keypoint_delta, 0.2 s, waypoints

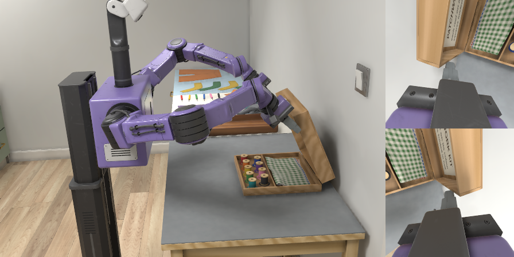R 320 506 1353, 70 69 17, 70 -71 1, 0. L 313 507 1684, 71 69 -14, -70 71 -2, 0. Base. Camera 762, -2 34 94, 100 5 0

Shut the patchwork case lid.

R494505507499500504499500504 L495504492498500497498500497 B500500500
